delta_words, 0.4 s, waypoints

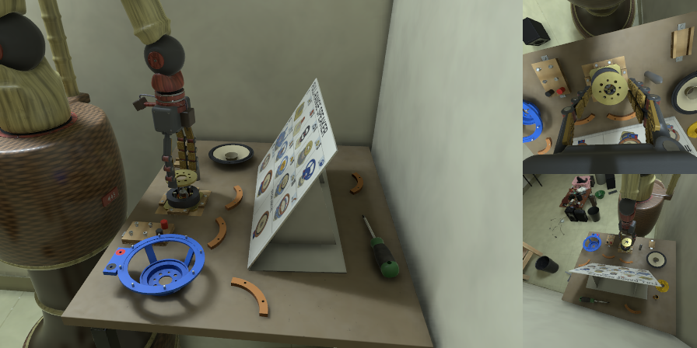R -199 457 818, 0 100 1, 27 -1 96, 75. Camera 539, 0 49 87, 100 1 0

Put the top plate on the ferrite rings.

R right 1 down 18 near 7 tipnear 1 close 6
